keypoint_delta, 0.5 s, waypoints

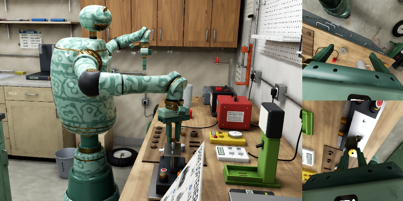R 88 395 993, 0 100 0, -89 0 -45, 24. L -42 232 1830, 0 100 0, -4 0 100, 110. Base. Camera 542, 0 24 97, 100 -1 0

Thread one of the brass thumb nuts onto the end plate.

R501502500490501461511501540 L501500500 B500500500
